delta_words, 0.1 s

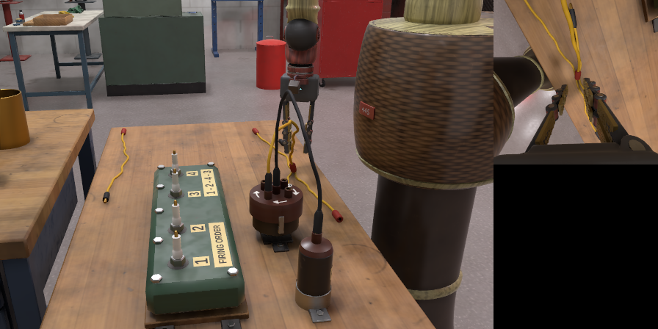R 131 433 1159, 0 100 -4, -97 1 23, 34. Base. Camera 512, 0 39 92, 100 0 0

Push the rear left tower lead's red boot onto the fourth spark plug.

R left 4 down 8 near 6 tipnear 2 cw 1 tipleft 1 B500500500
